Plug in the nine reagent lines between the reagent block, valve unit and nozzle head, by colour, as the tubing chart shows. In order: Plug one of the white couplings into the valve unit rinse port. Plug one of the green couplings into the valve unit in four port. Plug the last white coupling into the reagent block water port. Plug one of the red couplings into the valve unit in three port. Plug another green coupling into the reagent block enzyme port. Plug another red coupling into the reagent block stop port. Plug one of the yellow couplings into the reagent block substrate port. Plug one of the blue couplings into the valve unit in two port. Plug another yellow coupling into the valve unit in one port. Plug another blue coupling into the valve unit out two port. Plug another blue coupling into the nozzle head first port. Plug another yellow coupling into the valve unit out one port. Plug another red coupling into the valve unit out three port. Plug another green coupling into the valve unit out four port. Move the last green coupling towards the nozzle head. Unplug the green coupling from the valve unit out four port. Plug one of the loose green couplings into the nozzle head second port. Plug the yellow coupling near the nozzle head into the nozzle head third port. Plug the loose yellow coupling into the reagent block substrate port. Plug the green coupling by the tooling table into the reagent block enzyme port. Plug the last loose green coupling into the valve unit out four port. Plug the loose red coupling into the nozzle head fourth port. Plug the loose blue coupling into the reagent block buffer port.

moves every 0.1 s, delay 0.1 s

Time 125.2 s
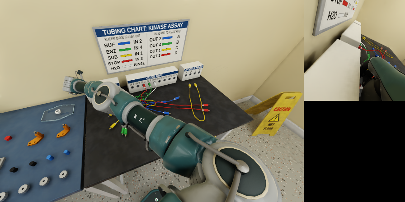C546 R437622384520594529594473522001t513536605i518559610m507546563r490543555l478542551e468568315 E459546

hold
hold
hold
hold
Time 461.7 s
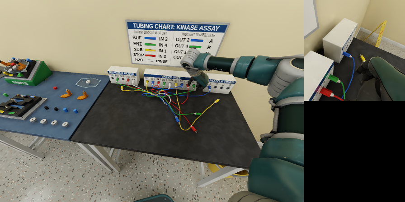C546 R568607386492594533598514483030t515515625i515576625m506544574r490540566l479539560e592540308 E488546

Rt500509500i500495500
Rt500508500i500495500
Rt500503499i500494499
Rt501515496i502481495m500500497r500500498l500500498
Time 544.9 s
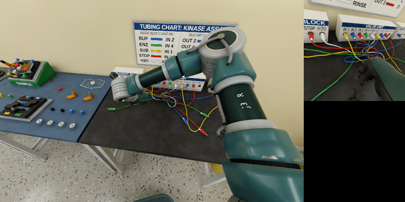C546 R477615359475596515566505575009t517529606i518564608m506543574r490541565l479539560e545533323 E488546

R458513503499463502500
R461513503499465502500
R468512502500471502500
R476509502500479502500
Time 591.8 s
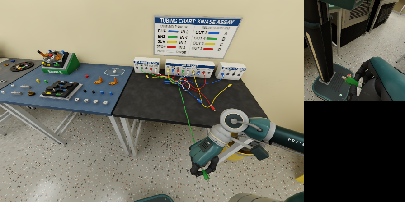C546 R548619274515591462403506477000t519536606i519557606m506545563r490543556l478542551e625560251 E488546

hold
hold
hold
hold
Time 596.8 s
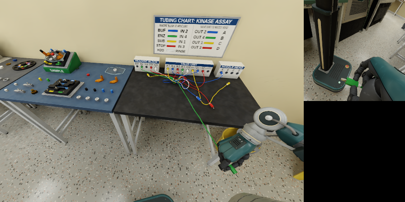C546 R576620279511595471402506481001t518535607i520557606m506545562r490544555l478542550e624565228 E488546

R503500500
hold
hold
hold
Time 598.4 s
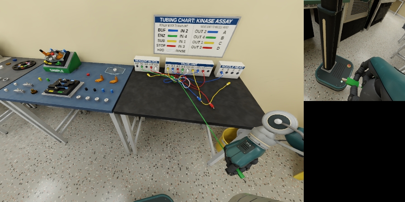C546 R579619275512595471402506480000t517536606i519557606m506545563r490543556l478542551e623565222 E488546

R500500492
R499499499
R499500500
hold
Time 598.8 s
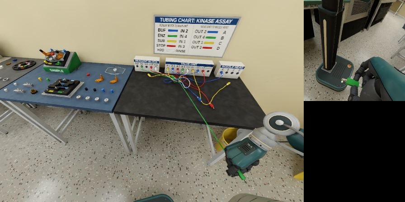C546 R579620275512595470402506480000t517536606i519557606m506545563r490543556l478542551e623565222 E488546

hold
hold
hold
hold
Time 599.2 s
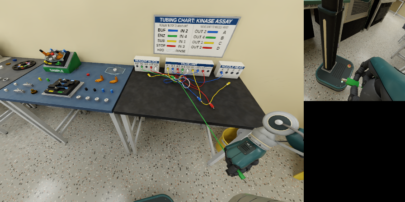C546 R579620275512595470402506480000t517536606i519557606m506545563r490543556l478542551e623565222 E488546

R500499496501500500500
R500499494
R500500493
R500500493
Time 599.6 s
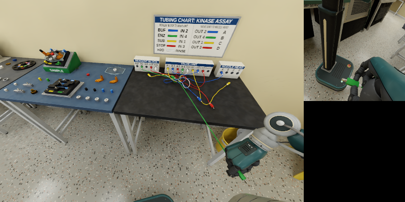C546 R579620274512595471402506480000t517536606i519557606m506545563r490543556l478542551e623565220 E488546

R501500492
R501500491
R501500491
R500500491t506520488i503483489
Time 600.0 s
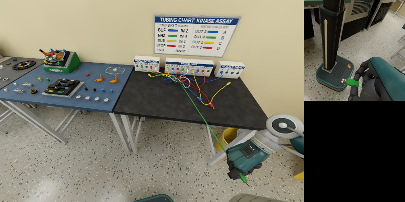C546 R580620272512595471402506480000t516536606i519557606m506545563r490543556l478542551e622565218 E488546

R500500491
R501500491
R499500500
R499500502
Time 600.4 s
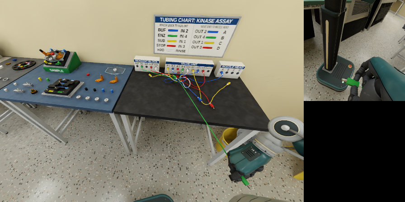C546 R580620271512595471402506480000t517536606i519557606m506545563r490543556l478542551e622565217 E488546

hold
hold
hold
hold
R500500497
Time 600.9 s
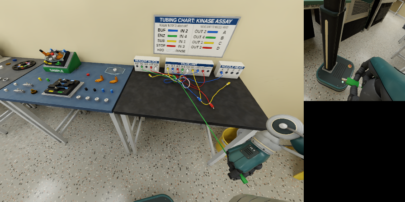C546 R580620272512595471402506480000t517536606i519557606m506545563r490543556l478542551e622564218 E488546

R500500495
R500500493
R500500492
R501500492
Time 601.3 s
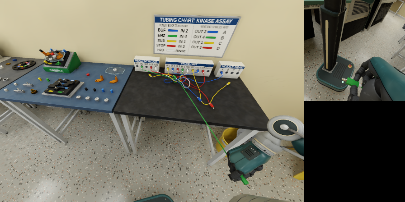C546 R580620270512595471402506480000t517536606i519557606m506545563r490543556l478542551e622564216 E488546

R501500492
R501500491
R501499491
R500499492
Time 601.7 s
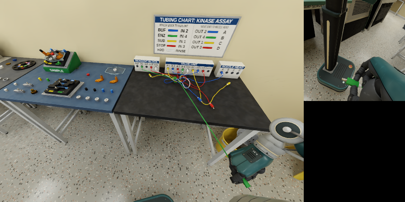C546 R581620268512595471402506480000t517536606i519557606m506545563r490543556l478542551e621564214 E488546

R500500492
R500500492
R501500491
R501500491
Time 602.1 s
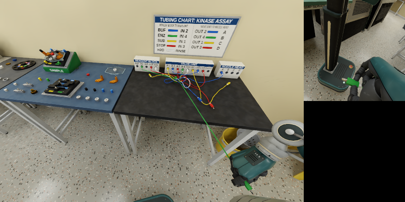C546 R581620267512595471402506480000t517536606i519557606m506545563r490543556l478542551e620564212 E488546

R501500491e496504492
R500500491
R500500491
R499499499
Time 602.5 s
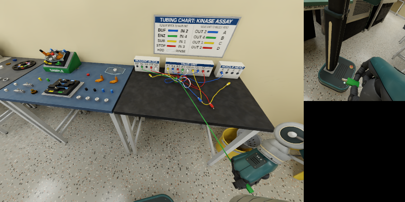C546 R581620265512595471402506480000t517536606i519557606m506545563r490543556l478542551e619565210 E488546

hold
R500500499
hold
hold
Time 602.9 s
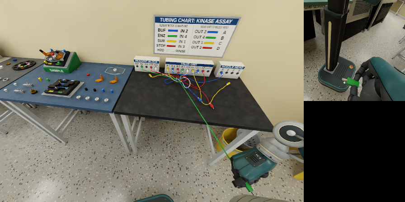C546 R581620266512595471402506480000t517536606i519557606m506545563r490543556l478542551e620565211 E488546

hold
hold
hold
hold
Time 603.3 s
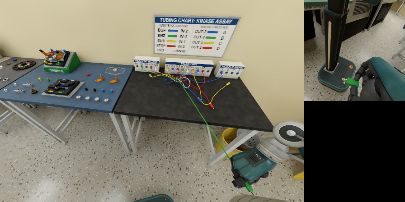C546 R581620266512595471402506480000t517536606i519557606m506545563r490543556l478542551e620565211 E488546

hold
Rt507520488i504483490
hold
hold
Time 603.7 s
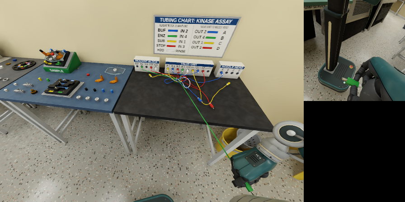C546 R581620266512595471402506480000t519536606i519557606m506545563r490543556l478542551e620565211 E488546

hold
hold
hold
hold
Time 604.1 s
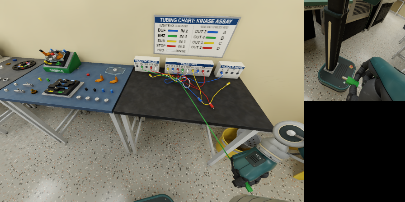C546 R581620266512595471402506480000t520536606i519557606m506545563r490543556l478542551e620565211 E488546

hold
hold
hold
hold
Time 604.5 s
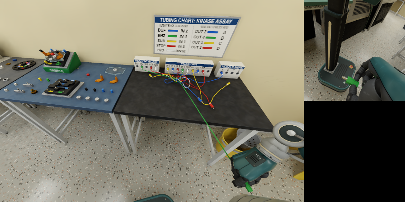C546 R581620266512595471402506480000t520536606i519557606m506545563r490543556l478542551e620565211 E488546

hold
hold
Rt503520488i504483489
hold
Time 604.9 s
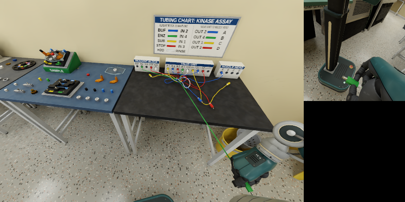C546 R581620266512595471402506480000t520536606i519557606m506545563r490543556l478542551e620565211 E488546

hold
hold
hold
hold
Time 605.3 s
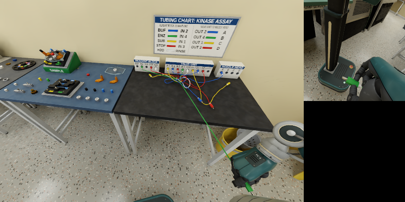C546 R581620266512595471402506480000t519536606i519557606m506545563r490543556l478542551e620565211 E488546

hold
hold
hold
hold
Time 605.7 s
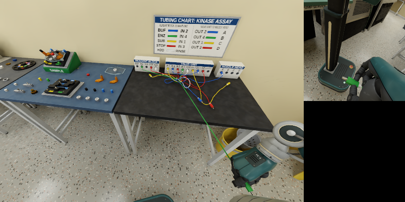C546 R581620266512595471402506480000t519536606i519557606m506545563r490543556l478542551e620565211 E488546

hold
hold
hold
hold
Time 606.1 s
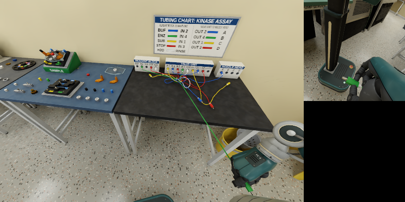C546 R581620266512595471402506480000t519536606i519557606m506545563r490543556l478542551e620565211 E488546

hold
hold
R496502502
R494503509
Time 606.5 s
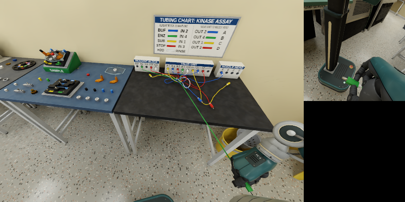C546 R581620267512595471402506480000t519536606i519557606m506545563r490543556l478542551e620565213 E488546

R492503513
R490503513500500500500
R484504508e504501517
R478505503e503502512
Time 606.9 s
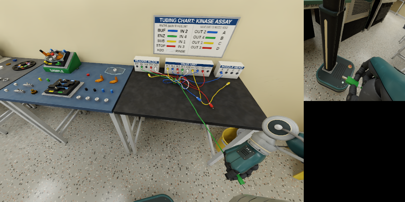C546 R576622272512595470402506480000t520536606i519557606m506545563r490543556l478542551e623564221 E488546

R474506500e503501511
R474506498e503498511
R475505498e502499513
R478504498
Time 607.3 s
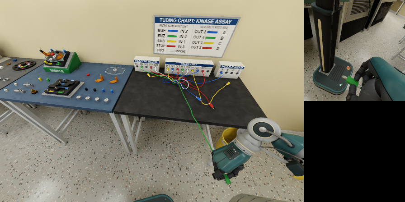C546 R566624272513595471402507480000t521536606i519557606m506545563r490543556l478542551e624564227 E488546

R486503498t501520489
hold
Rt501518490i504484490
Rt501513493i503487493m500500499r499500499l500500499
